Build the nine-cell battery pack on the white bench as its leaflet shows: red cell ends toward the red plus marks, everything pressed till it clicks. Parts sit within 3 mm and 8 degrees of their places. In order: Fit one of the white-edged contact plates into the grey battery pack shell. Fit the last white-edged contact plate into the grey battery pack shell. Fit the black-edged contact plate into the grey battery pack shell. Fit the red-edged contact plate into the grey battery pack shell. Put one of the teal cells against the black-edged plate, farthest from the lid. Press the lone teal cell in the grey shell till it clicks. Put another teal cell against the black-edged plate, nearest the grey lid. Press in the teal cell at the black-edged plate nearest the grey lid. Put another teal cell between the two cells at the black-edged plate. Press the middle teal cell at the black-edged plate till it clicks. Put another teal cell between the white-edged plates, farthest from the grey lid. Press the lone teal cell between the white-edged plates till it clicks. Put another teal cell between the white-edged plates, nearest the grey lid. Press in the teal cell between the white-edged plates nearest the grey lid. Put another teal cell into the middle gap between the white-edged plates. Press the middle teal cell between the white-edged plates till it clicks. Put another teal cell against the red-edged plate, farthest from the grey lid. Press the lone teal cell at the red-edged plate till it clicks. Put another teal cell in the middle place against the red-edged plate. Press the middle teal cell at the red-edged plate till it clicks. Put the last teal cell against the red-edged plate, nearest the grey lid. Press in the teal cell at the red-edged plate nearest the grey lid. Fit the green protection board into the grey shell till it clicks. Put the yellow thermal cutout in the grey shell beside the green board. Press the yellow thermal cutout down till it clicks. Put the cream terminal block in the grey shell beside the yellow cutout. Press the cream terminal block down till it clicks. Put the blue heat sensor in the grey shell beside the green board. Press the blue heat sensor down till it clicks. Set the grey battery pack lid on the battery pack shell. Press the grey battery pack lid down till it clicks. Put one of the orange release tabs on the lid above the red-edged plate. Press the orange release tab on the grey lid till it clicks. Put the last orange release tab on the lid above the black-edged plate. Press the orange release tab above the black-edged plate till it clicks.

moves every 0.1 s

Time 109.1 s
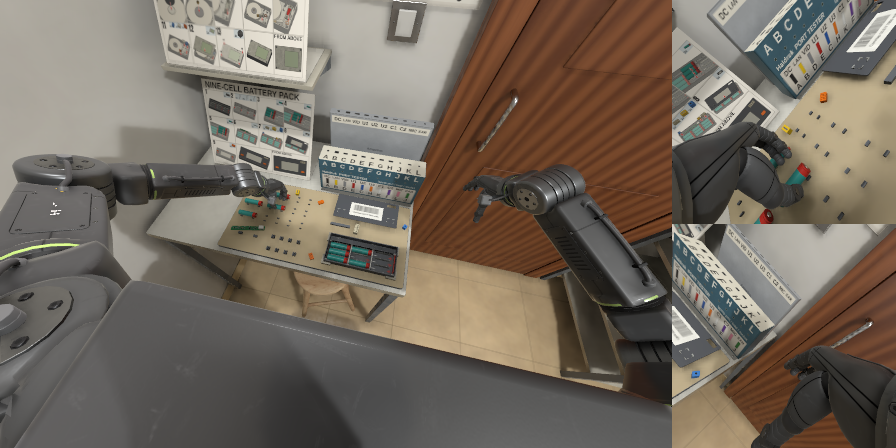C560 R587620333500600500508500600081t513490603i518589604m503589605r489590602l476588586e613589240 L448657363496600492461492408032t513483605i520438606m505438606r492466556l482467550e396568302 E512560

L486509506509484497500
L494506502505492499500
hold
hold
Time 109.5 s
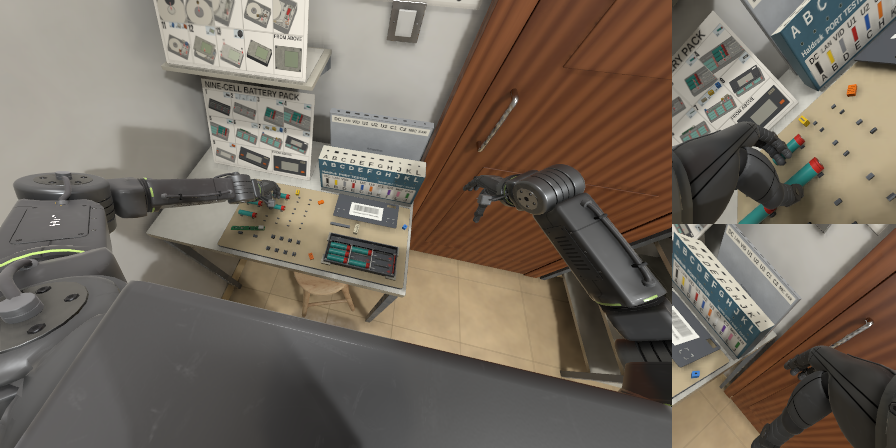C560 R587620333500600500508500600081t513490603i518589604m503589605r489590602l476588586e613589240 L444660365500600499475500403032t513483605i520438606m505438606r492466556l482467550e395572299 E512560

L500500499501500500500
hold
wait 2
L501499499
hold
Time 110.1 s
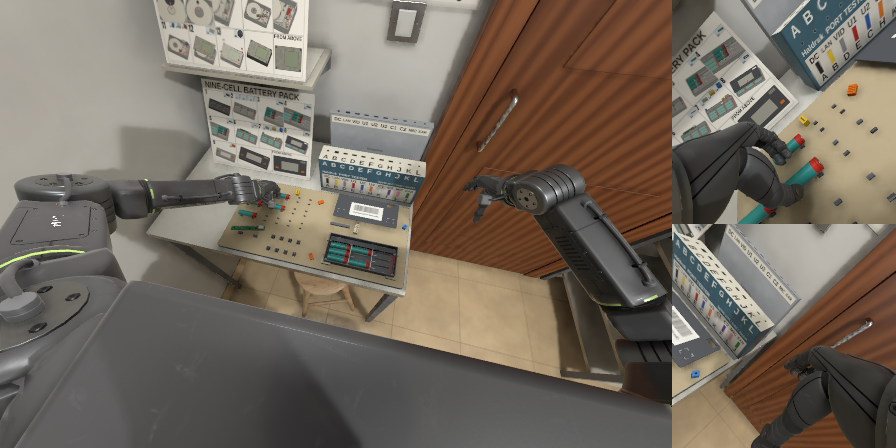C560 R587620333500600500508500600081t513490603i518589604m503589605r489590602l476588586e613589240 L444660365500600500475500403032t513483605i520438606m505438606r492466556l482467550e395572299 E512560

L501505499t500495500i500506500m500506500
L500515499
L500521499t500495500i500507500m500506500
L500520499t500495500i500507500m500506500
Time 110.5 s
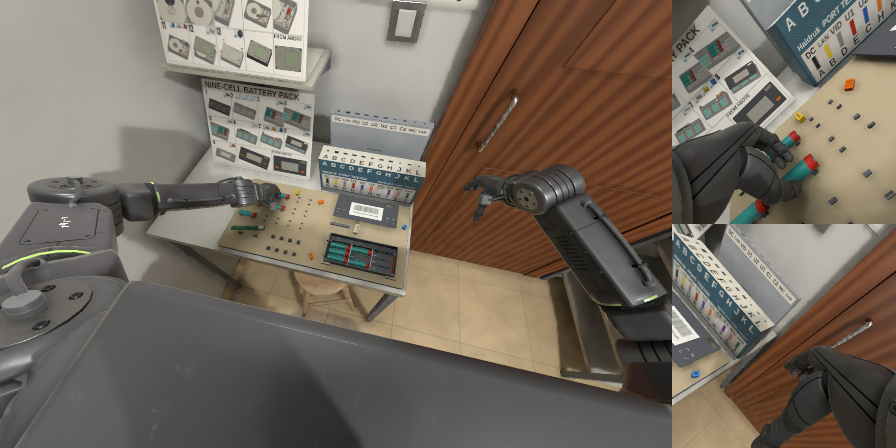C560 R587620333500600500508500600081t513490603i518589604m503589605r489590602l476588586e613589240 L445664365500600500475500403020t513478605i520445606m505445606r492466556l482467550e396574299 E512560

L500513499t500495500i500507500m500506500
L500507499t500496500i500507500m500506500
Lt500498499i500503499m500502499
Lt500493498i499503498m500503498r500500499
